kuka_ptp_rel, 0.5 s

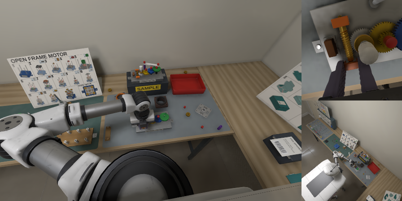R joints -65 90 108 138 103 78 -74, 552 -18 42, 0 0 -100, -1 -100 0, 22. Torso joints 678. Base. Head -9 52. Camera 244 -11 662, 61 -9 -79, -15 -99 0

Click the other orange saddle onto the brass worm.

PTP_REL {A1 0.52, A2 -0.91, A3 1.84, A4 -1.08, A5 1.67, A6 -0.75, A7 0.13}
GRIP(0.0)
SET_base({forward -0.3, left 0.1, turn_left 0.01})
